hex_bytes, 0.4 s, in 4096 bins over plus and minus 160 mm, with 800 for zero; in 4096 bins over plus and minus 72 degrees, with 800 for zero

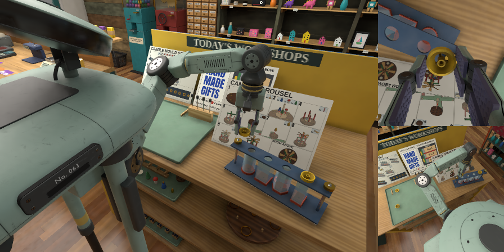R 190 442 631, -1 100 0, -93 -1 36, 38. Base. Camera 652, -1 56 83, 100 2 0

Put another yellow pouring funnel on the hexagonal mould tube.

96039E8E77FF7FE78CC33800800800
